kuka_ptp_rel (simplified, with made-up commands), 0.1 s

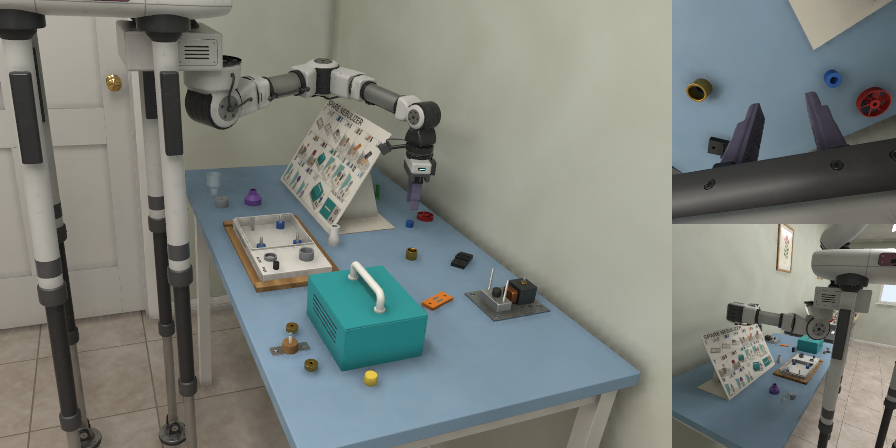R joints -27 96 94 103 85 85 -55, 702 -204 941, 1 0 -100, 35 94 1, 42. Torso joints 677. Base. Camera -72 -1391 1490, 39 82 -41, 91 -40 7

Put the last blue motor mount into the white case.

PTP_REL {A1 0.05, A2 0.00, A3 0.02, A4 -0.04, A5 0.01, A6 0.01, A7 -0.01}
SET_base({forward 6.5, left 14.0, turn_left -0.30})
